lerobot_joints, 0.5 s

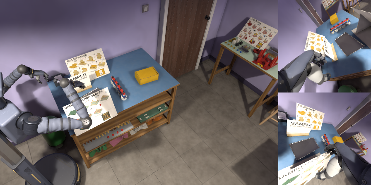R joints 63 44 -33 123 59 -108 43, 496 -204 1215, 0 0 -100, 99 17 0, 80, tips 15 -1 125, 21 95 126, 4 94 125, -13 95 122, -28 95 107. L joints 50 43 -30 128 54 -103 38, 480 187 1155, 0 0 -100, -96 26 0, 35, tips 15 -21 124, 21 -72 125, 4 -72 125, -12 -72 122, -28 -75 109. Torso joints 799. Base. Camera -216 -1173 2397, 59 33 -74, 49 -87 0
{"right_j1.pos": 63.1, "right_j2.pos": 43.7, "right_j3.pos": -32.8, "right_j4.pos": 122.5, "right_j5.pos": 59.2, "right_j6.pos": -107.8, "right_j7.pos": 42.9, "right_grip.pos": 83, "right_thumb_x.pos": 14.9, "right_thumb_y.pos": -0.7, "right_thumb_z.pos": 124.6, "right_index_x.pos": 21.0, "right_index_y.pos": 94.6, "right_index_z.pos": 125.8, "right_middle_x.pos": 4.2, "right_middle_y.pos": 94.3, "right_middle_z.pos": 125.4, "right_ring_x.pos": -12.6, "right_ring_y.pos": 94.7, "right_ring_z.pos": 121.6, "right_little_x.pos": -27.8, "right_little_y.pos": 95.5, "right_little_z.pos": 106.8, "left_j1.pos": 50.3, "left_j2.pos": 43.3, "left_j3.pos": -30.3, "left_j4.pos": 127.9, "left_j5.pos": 54.1, "left_j6.pos": -102.7, "left_j7.pos": 38.5, "left_grip.pos": 37, "left_thumb_x.pos": 15.2, "left_thumb_y.pos": -21.4, "left_thumb_z.pos": 124.0, "left_index_x.pos": 21.1, "left_index_y.pos": -71.9, "left_index_z.pos": 125.1, "left_middle_x.pos": 4.2, "left_middle_y.pos": -71.7, "left_middle_z.pos": 124.9, "left_ring_x.pos": -12.1, "left_ring_y.pos": -72.1, "left_ring_z.pos": 121.8, "left_little_x.pos": -27.9, "left_little_y.pos": -75.0, "left_little_z.pos": 108.9, "t1.pos": 799.4, "forward.pos": 0.0, "left.pos": 0.0, "turn_left.pos": 0.0}

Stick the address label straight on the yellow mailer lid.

{"right_j1.pos": 63.1, "right_j2.pos": 43.5, "right_j3.pos": -32.9, "right_j4.pos": 122.4, "right_j5.pos": 59.3, "right_j6.pos": -107.7, "right_j7.pos": 42.6, "right_grip.pos": 83, "right_thumb_x.pos": 15.0, "right_thumb_y.pos": -0.7, "right_thumb_z.pos": 124.6, "right_index_x.pos": 21.0, "right_index_y.pos": 94.7, "right_index_z.pos": 125.8, "right_middle_x.pos": 4.3, "right_middle_y.pos": 94.3, "right_middle_z.pos": 125.3, "right_ring_x.pos": -12.6, "right_ring_y.pos": 94.9, "right_ring_z.pos": 121.6, "right_little_x.pos": -27.7, "right_little_y.pos": 95.3, "right_little_z.pos": 106.7, "left_j1.pos": 50.0, "left_j2.pos": 43.7, "left_j3.pos": -30.0, "left_j4.pos": 128.0, "left_j5.pos": 54.3, "left_j6.pos": -102.5, "left_j7.pos": 38.4, "left_grip.pos": 37, "left_thumb_x.pos": 15.4, "left_thumb_y.pos": -22.0, "left_thumb_z.pos": 124.2, "left_index_x.pos": 21.1, "left_index_y.pos": -71.3, "left_index_z.pos": 125.3, "left_middle_x.pos": 4.2, "left_middle_y.pos": -71.0, "left_middle_z.pos": 125.0, "left_ring_x.pos": -12.1, "left_ring_y.pos": -72.8, "left_ring_z.pos": 121.7, "left_little_x.pos": -27.9, "left_little_y.pos": -74.9, "left_little_z.pos": 108.9, "t1.pos": 799.4, "forward.pos": -0.1, "left.pos": 0.0, "turn_left.pos": -2.4}
